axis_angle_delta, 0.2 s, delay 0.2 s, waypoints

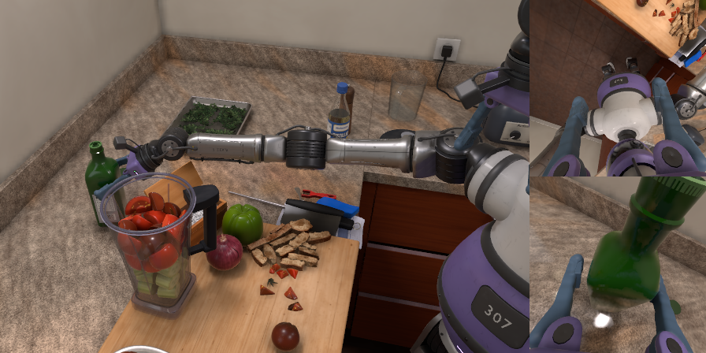R 685 -782 131, 78 -40 -49, -45 -89 0, 100. L 306 -32 509, 0 0 -100, 0 -100 0, 100. Camera 852 255 889, -42 -68 -61, -85 52 0

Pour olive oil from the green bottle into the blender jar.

right position: 0.0 0.0 0.1; rotation: -0.27 0.04 -0.96 0.1; gripper: 4.4
left position: 0.0 0.0 0.0
